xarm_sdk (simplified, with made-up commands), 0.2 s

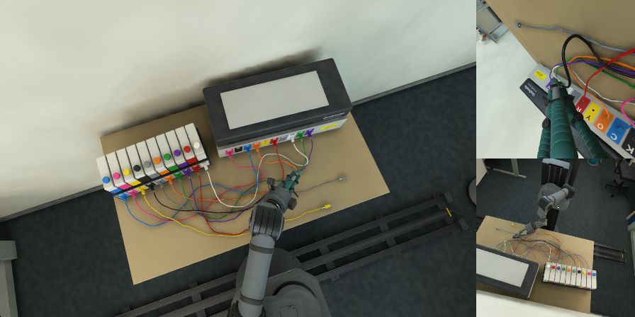R 488 -219 95, 49 -75 -44, -24 36 -90, 15. Base. Camera 315 97 1303, 26 -8 -96, -32 -95 -1
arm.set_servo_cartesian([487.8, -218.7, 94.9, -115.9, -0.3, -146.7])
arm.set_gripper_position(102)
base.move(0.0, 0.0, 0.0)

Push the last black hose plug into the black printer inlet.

arm.set_servo_cartesian([511.2, -174.9, 95.9, -115.9, -0.3, -137.7])
arm.set_gripper_position(0)
